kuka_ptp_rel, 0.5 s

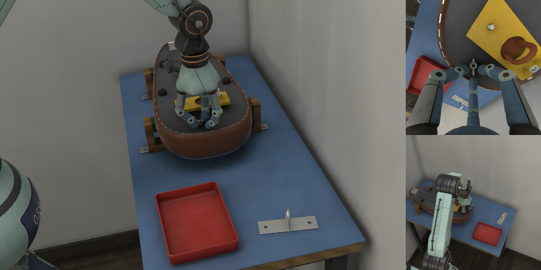R joints -11 28 105 -2 39 5, 464 92 128, 1 0 -100, 99 14 1, 20, tips 0 -19 147, 16 9 147, -15 9 146. Torso joints 276. Base. Camera 342 -882 767, 10 82 -57, 98 -19 -10

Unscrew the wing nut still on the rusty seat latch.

PTP_REL {A1 -0.06, A2 -2.19, A3 -0.55, A4 0.13, A5 2.75, A6 -0.11}
GRIP(23.5)
SET_thumb({thumb_x 0.0, thumb_y -1.8, thumb_z 0.5})
SET_index({index_x 1.6, index_y 1.1, index_z 0.2})
SET_middle({middle_x -2.5, middle_y 1.4, middle_z 0.5})
